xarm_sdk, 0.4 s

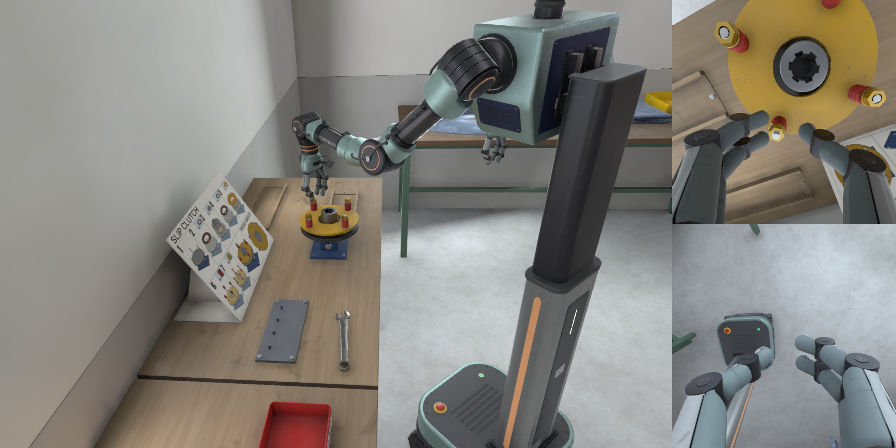R 363 -322 1039, 0 0 -100, 0 -100 0, 22, tips 0 -20 145, 12 19 146, -12 19 147. L 593 300 1022, -4 -4 -100, -36 93 -2, 29, tips 0 23 145, 12 -23 147, -12 -22 146. Base. Camera -561 1053 1699, 70 -51 -50, -60 -80 -4
right.set_servo_cartesian([363.0, -322.2, 1039.4, -179.8, 0.1, 0.2])
right.set_gripper_position(148)
right.move_thumb(0.0, -20.1, 145.1)
right.move_index(11.5, 18.7, 146.3)
right.move_middle(-11.5, 19.2, 146.9)
left.set_servo_cartesian([593.3, 299.7, 1022.1, -178.9, -2.8, -158.8])
left.set_gripper_position(194)
left.move_thumb(0.0, 23.2, 145.3)
left.move_index(11.5, -22.7, 146.9)
left.move_middle(-11.5, -22.5, 146.4)
base.move(0.0, 0.0, 0.0)

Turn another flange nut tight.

right.set_servo_cartesian([362.1, -322.1, 1039.8, -179.8, 0.0, 0.2])
right.set_gripper_position(147)
right.move_thumb(0.0, -19.7, 144.7)
right.move_index(11.5, 18.0, 145.8)
right.move_middle(-11.5, 18.9, 146.6)
left.set_servo_cartesian([551.5, 297.2, 1022.6, -182.2, -1.7, -106.0])
left.set_gripper_position(199)
left.move_thumb(0.0, 23.4, 145.3)
left.move_index(11.5, -22.9, 146.8)
left.move_middle(-11.5, -23.1, 146.5)
base.move(0.1, -0.1, 0.0)
